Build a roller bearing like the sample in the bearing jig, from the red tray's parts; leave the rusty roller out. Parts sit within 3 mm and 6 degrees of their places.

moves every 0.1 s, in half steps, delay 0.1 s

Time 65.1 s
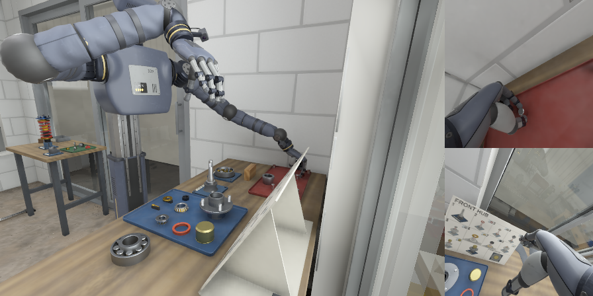C514 R488503385500600500575500433096t515488623i521606624m504606625r487607622l472604602e403485368 L599600512500600500404500529006t515469624i516439626m506457574r490460566l479461560e510526558

Lt500498500i500504499
Lt500496499i500506498m500500499r500500499l500500499
Lt500495498m500500497r500500497l500500498
Lt500492498i501507498l501500497
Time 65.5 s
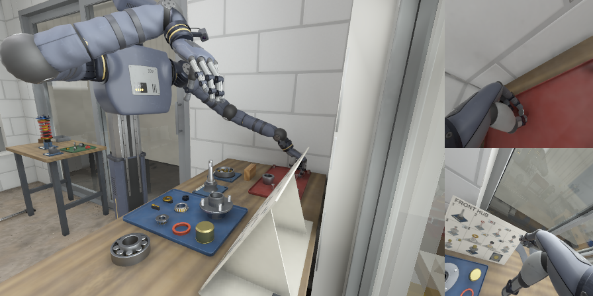C514 R488503385500600500575500433096t515488623i521606624m504606625r487607622l472604602e403485368 L599600512500600500404500529005t515469625i516442626m506457574r490460566l479461559e510526558

Lm500500497r500500497
Lt501493499m501500497r500500497l500499498
hold
Lm500500497r500499498l500499498
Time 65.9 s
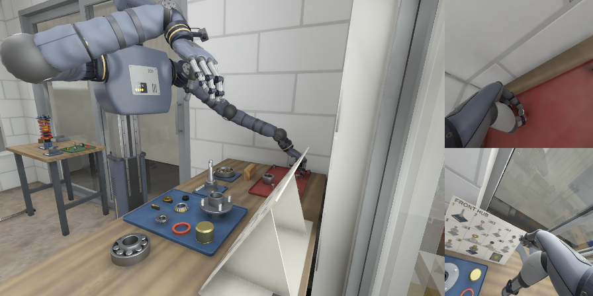C514 R488503385500600500575500433096t515488623i521606624m504606625r487607622l472604602e403485368 L598600512500600500404500529004t515468625i516442626m506457570r490460562l479460556e510526558

L500496500
L496484500
L490466502
L470446508500502500500
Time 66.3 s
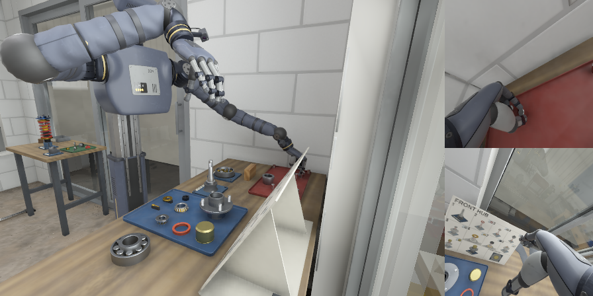C514 R488503385500600500575500433096t515488623i521606624m504606625r487607622l472604602e403485368 L598596512500600500404500529004t515468625i516442626m506456568r490459560l479460554e510524561

L446434511500504500500
L420434517500508500500
L400438521500510500500
L390448521500510500500e481392588
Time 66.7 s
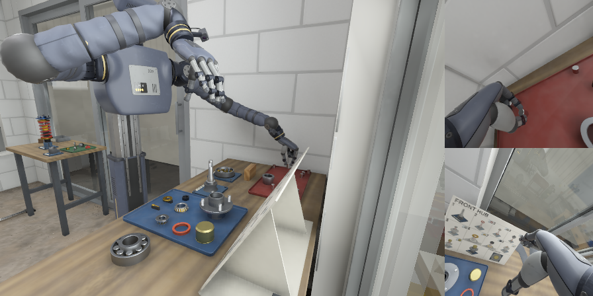C514 R488503385500600500575500433096t515488623i521606624m504606625r487607622l472604602e403485368 L581582516501600500406501533004t515468625i516442626m506456568r490459560l479460554e505511581

L390458519500508500500e503352562
L390468515498510502500e528320526
Re500502500 L390476515498510504500e532326490
L384484517500510504500
